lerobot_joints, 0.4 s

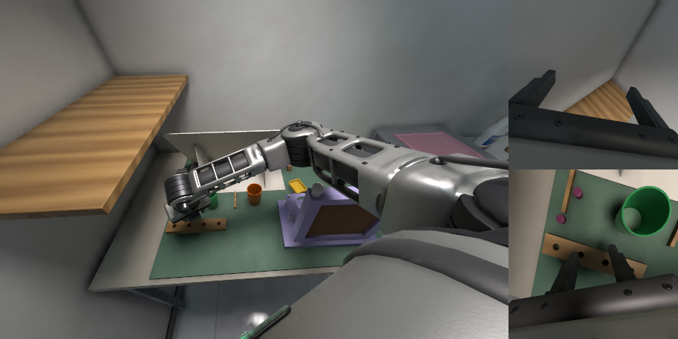R joints 69 14 -99 90 -130 73 80, 456 0 77, 32 3 -95, 8 -100 0, 46. L joints 151 7 -105 45 -92 88 -134, 533 145 805, 85 27 -45, 30 -95 0, 110. Torso joints 481. Base. Head -29 46. Camera 111 -39 576, 61 -33 -72, -48 -88 0
{"right_j1.pos": 69.3, "right_j2.pos": 14.3, "right_j3.pos": -99.1, "right_j4.pos": 90.4, "right_j5.pos": -129.6, "right_j6.pos": 72.5, "right_j7.pos": 80.5, "right_grip.pos": 42, "left_j1.pos": 151.2, "left_j2.pos": 7.5, "left_j3.pos": -105.1, "left_j4.pos": 44.7, "left_j5.pos": -92.0, "left_j6.pos": 88.2, "left_j7.pos": -134.2, "left_grip.pos": 100, "t1.pos": 481.2, "forward.pos": 0.0, "left.pos": 0.0, "turn_left.pos": 0.0, "pan.pos": -28.5, "tilt.pos": 45.7}

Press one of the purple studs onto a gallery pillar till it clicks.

{"right_j1.pos": 65.1, "right_j2.pos": -3.7, "right_j3.pos": -99.4, "right_j4.pos": 66.1, "right_j5.pos": -140.6, "right_j6.pos": 74.3, "right_j7.pos": 95.4, "right_grip.pos": 42, "left_j1.pos": 151.2, "left_j2.pos": 7.5, "left_j3.pos": -105.1, "left_j4.pos": 44.7, "left_j5.pos": -92.0, "left_j6.pos": 88.2, "left_j7.pos": -134.2, "left_grip.pos": 100, "t1.pos": 481.2, "forward.pos": -0.1, "left.pos": 0.0, "turn_left.pos": 0.0, "pan.pos": -28.5, "tilt.pos": 45.7}
